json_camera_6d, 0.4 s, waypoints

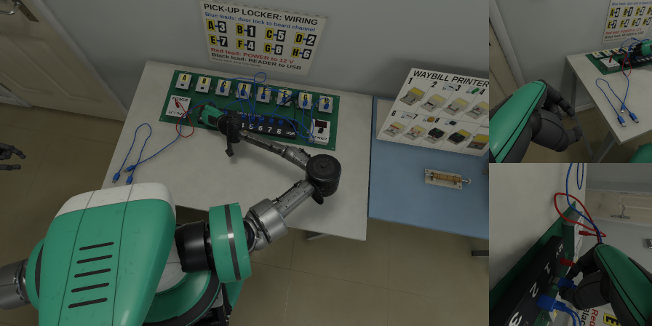R -117 -208 1120, 11 -54 84, -99 -10 7, 3, tips 17 34 125, 15 60 126, 7 45 62, -10 43 56, -22 42 51. L -723 -6 895, 60 34 73, -21 94 -26, 9, tips 15 -29 124, 15 -64 126, 7 -43 74, -10 -40 66, -21 -39 59. Base. Camera 1061, 0 -32 -95
{"right": {"position": [-0.117, -0.208, 1.120], "rotation": [-0.043, 0.839, 0.543, -0.993, -0.096, 0.070], "gripper": 0.003, "thumb": [0.017, 0.034, 0.125], "index": [0.015, 0.060, 0.126], "middle": [0.007, 0.045, 0.062], "ring": [-0.010, 0.043, 0.056], "little": [-0.022, 0.042, 0.051]}, "left": {"position": [-0.723, -0.006, 0.895], "rotation": [0.771, -0.001, -0.637, -0.214, 0.942, -0.260], "gripper": 0.009, "thumb": [0.015, -0.029, 0.124], "index": [0.015, -0.064, 0.126], "middle": [0.007, -0.043, 0.074], "ring": [-0.010, -0.040, 0.066], "little": [-0.021, -0.039, 0.059]}, "base": [0.000, 0.000, 0.000]}

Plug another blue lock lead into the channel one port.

{"right": {"position": [-0.117, -0.205, 1.130], "rotation": [-0.044, 0.839, 0.543, -0.993, -0.097, 0.070], "gripper": 0.000, "thumb": [0.017, 0.046, 0.121], "index": [0.018, 0.048, 0.122], "middle": [0.007, 0.045, 0.062], "ring": [-0.010, 0.043, 0.056], "little": [-0.021, 0.042, 0.051]}, "left": {"position": [-0.723, -0.006, 0.894], "rotation": [0.771, -0.001, -0.637, -0.214, 0.942, -0.260], "gripper": 0.009, "thumb": [0.015, -0.029, 0.124], "index": [0.016, -0.064, 0.126], "middle": [0.007, -0.043, 0.074], "ring": [-0.010, -0.040, 0.066], "little": [-0.021, -0.039, 0.059]}, "base": [0.000, 0.000, 0.000]}
